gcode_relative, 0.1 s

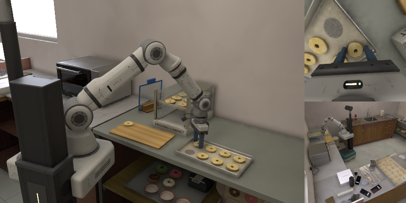R 453 -438 19, 0 0 -100, 83 56 0, 57. Base. Camera -822 -640 719, 88 32 -35, 34 -94 2

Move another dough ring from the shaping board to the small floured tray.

G91 G1 X0.0 Y0.0 Z0.0 A0.0 B0.0 C0.0 S61.9
